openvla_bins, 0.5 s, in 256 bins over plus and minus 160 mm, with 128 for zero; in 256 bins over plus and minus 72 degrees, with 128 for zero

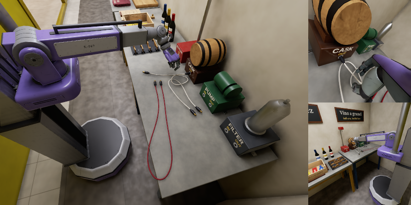R 132 -240 928, 7 56 82, 69 57 -45, 29, tips 15 26 122, 24 69 123, 6 70 123, -8 31 78, -18 32 71. Base. Camera 1522, 1 -59 -80

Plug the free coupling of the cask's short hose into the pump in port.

99 121 130 130 92 83 79 128 128 128 128 128 128 128 128 128 128 128 128 128 128 128 128 128 128
